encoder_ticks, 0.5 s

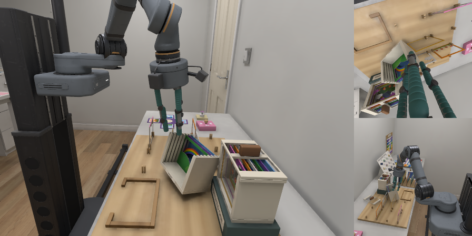R joints -6 61 41 89 -4 63 73, 486 -287 179, 13 14 -98, -45 89 7, 40. Torso joints 820. Base. Camera 472 -834 398, 3 94 -33, 100 -2 4
1985,2747,2511,3063,2005,2760,2876,40,820,0,0,2048

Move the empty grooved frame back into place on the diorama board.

1965,2760,2555,3074,2036,2694,2886,40,820,0,0,2048
